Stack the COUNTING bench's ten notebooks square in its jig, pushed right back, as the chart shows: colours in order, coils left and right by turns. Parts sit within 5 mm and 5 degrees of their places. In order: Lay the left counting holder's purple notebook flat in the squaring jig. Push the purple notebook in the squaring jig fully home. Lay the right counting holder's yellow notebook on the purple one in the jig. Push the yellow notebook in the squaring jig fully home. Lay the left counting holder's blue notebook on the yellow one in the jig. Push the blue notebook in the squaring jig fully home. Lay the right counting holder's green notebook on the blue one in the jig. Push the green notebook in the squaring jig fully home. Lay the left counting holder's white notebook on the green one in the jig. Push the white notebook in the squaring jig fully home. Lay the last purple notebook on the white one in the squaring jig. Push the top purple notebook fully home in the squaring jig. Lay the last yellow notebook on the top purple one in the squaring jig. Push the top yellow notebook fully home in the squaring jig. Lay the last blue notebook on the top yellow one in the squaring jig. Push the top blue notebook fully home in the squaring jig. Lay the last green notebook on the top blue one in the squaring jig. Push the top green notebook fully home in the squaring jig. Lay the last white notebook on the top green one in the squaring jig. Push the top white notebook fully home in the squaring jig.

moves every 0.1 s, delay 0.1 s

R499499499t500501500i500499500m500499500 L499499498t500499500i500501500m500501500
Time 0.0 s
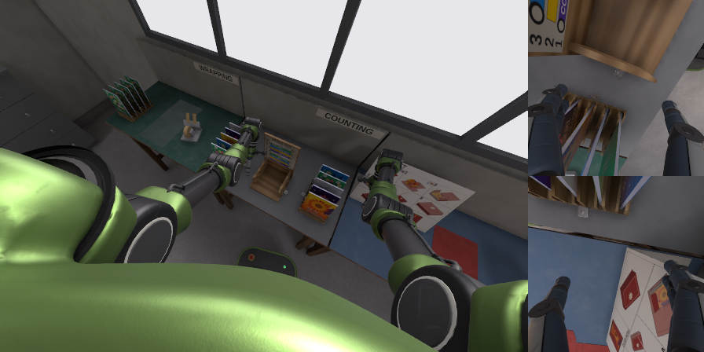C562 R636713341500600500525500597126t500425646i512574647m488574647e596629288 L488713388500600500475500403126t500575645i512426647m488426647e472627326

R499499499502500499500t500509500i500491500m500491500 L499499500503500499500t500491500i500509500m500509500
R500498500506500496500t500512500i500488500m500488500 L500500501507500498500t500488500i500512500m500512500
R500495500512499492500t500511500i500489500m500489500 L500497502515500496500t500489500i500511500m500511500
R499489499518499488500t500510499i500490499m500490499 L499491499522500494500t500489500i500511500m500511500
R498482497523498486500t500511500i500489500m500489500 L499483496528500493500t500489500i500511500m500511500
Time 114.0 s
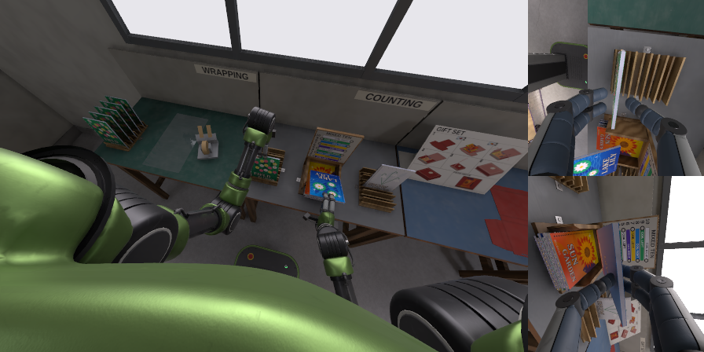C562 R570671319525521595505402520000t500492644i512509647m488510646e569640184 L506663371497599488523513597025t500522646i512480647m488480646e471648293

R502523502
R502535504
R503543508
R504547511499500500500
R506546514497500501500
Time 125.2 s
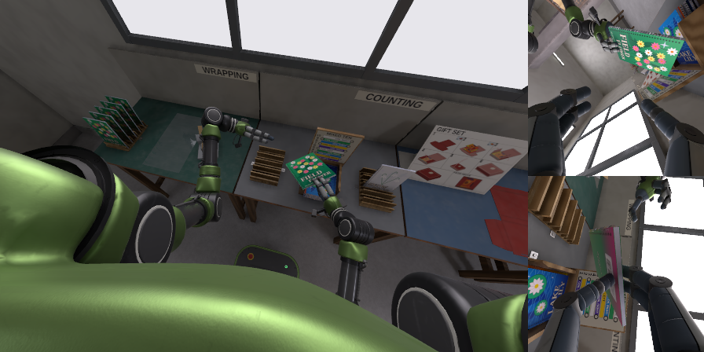C562 R560658329473511596481402506000t500491643i512508647m488508646e553646196 L510640372592502461525572564070t500544645i512457646m488457646e456647301

R528534472492544513500
R524530478495537510500
R518524483496528507500
R511515489498517504500
R506507493499509502500t500524487i500474485m500475485
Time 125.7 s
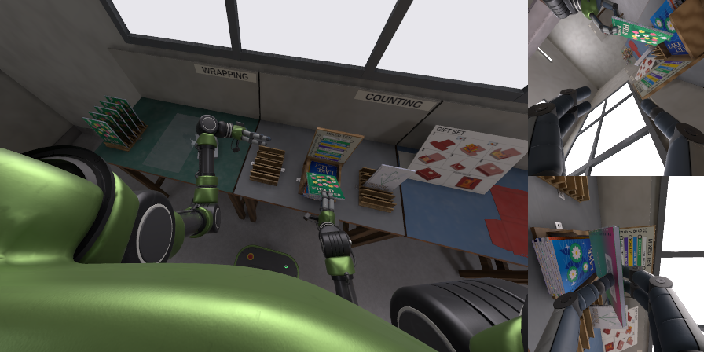C562 R569670320520520596503402520000t500491643i512508647m488508646e567640184 L508641371596503471519569569070t500544645i512457646m488457646e454650291

hold
R501500498
hold
hold
hold
R500501500
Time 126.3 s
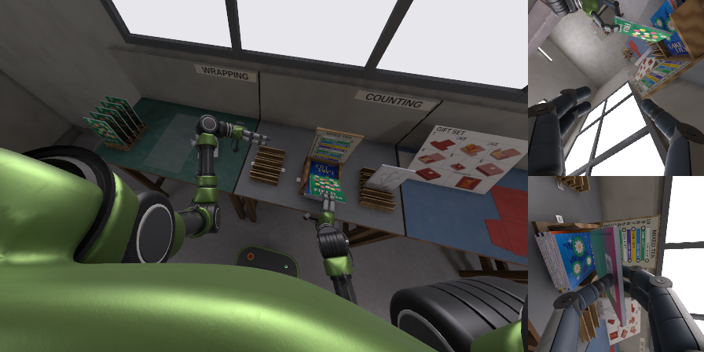C562 R571671319525521595505402520000t500491643i512508647m488508646e569640184 L508641371596502471520569569070t500544645i512457646m488457646e454650291

R500505501
R500517504
R501529507500500500500
R502540510499500501500
R502544512498500501500
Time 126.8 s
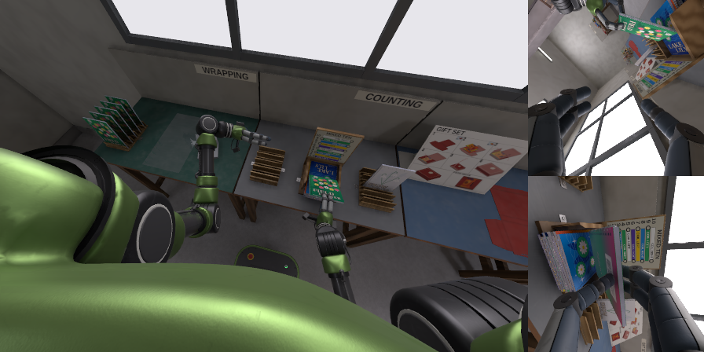C562 R571677321525521595505402520000t500491643i512508647m488508646e569641186 L508641371596502471520569569070t500544645i512457646m488457646e454650292

R502544513497500501500
R501543514
R502539514496500501500
R501534514
R501526511496500501500
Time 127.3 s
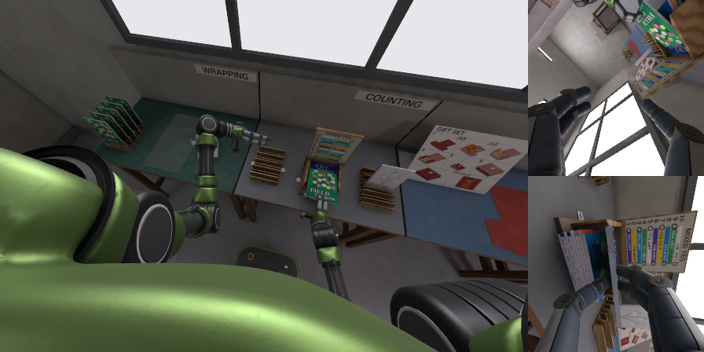C562 R572694326525524594506403524000t500489644i512507646m488506645e566645193 L508641371596502471520569569070t500544645i512457646m488457646e454650291

R501518508t500527485i500477487m500478488
R501510504
R500505502
Rt500528483
hold
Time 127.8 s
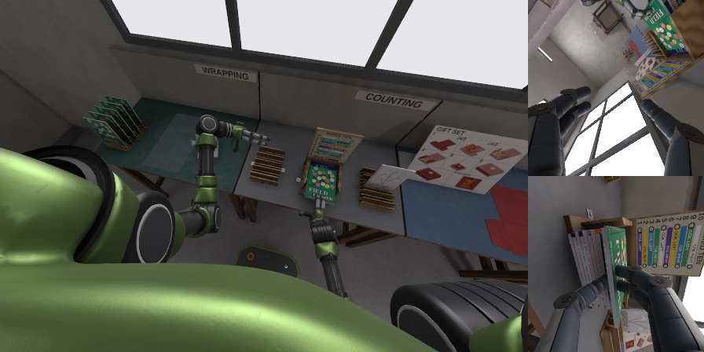C562 R572700329524527593507404526000t500488645i512506645m488506644e565647198 L508641370596502471520569569070t500544645i512457646m488457646e454650291

R500500499
hold
R500500499t500522488i500483491m500484492
R501504501t500508497i500494498m500494498
R501509503t500499500i500501500m500501500
R501511504t500498500i500502500m500502500
R500510503t500498499i500504500m500504500
R500507499t500497499i500504500m500504500
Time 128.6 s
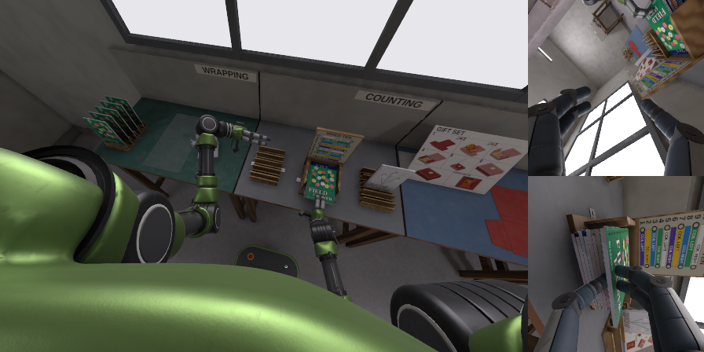C562 R572702330524527593507404526005t500485646i512507645m488507645e564648200 L508641371596502471520569569070t500544645i512457646m488457646e454650291

R499504494t500494500i500510501m500509501
R502501484t500494500i500509501m500509502
R506499476t500497500
R512493474m500504501
R515487478t500501500i500502500m500502500
